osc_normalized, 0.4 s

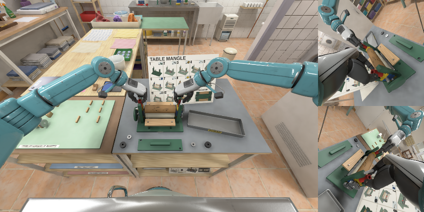R 501 -106 175, 17 0 -98, 1 100 0, 6, tips 15 32 124, 15 61 126, 6 44 67. L 500 92 176, 17 0 -99, 1 100 0, 6, tips 15 -31 124, 16 -60 125, 6 -44 69. Base. Head 0 50. Camera 116 0 596, 64 0 -77, 0 -100 0

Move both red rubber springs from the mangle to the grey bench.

[0.001, 0.000, 0.285, 0.000, 0.000, 0.000, 1.00, 0.000, 0.000, 0.000, 0.000, 0.000, 0.000, 0.000, 0.000, 0.000, -0.001, -0.001, 0.275, 0.000, 0.000, 0.000, 1.00, 0.000, 0.017, 0.003, -0.002, -0.014, 0.004, 0.000, -0.001, -0.016, 0.000, 0.000, 0.000, 0.000, 0.000]
